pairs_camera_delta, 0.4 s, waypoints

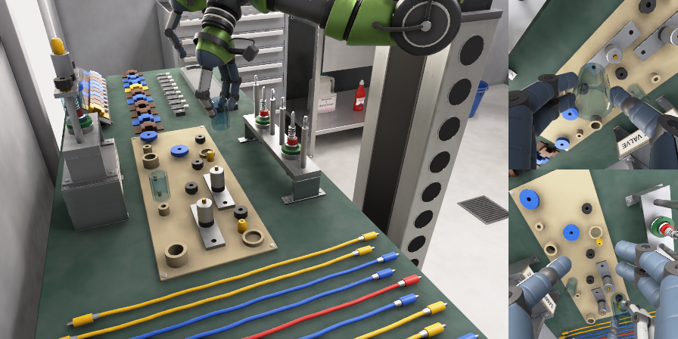R -134 -273 866, 2 85 53, 99 -7 8, 44, tips 0 -31 145, 12 30 147, -12 30 146. L -71 -128 762, 1 85 53, -49 46 -73, 30, tips 0 24 145, 12 -23 147, -12 -23 146. Base. Camera 478, -2 -85 -53

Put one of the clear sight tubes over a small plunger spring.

R: position x=-17 y=+6 z=+5 rotation rx=+0.1 ry=+0.3 rz=+0.7 grip=+1 thumb thumb_x=+0 thumb_y=+0 thumb_z=+0 index index_x=+0 index_y=+0 index_z=+0 middle middle_x=+0 middle_y=+0 middle_z=+0 | L: position x=+135 y=-44 z=-17 rotation rx=+0.7 ry=+8.1 rz=+4.4 grip=-15 thumb thumb_x=+0 thumb_y=-9 thumb_z=-2 index index_x=+0 index_y=+8 index_z=-2 middle middle_x=+0 middle_y=+5 middle_z=-1 | base forward=+0 left=+0 turn_left=+0.0
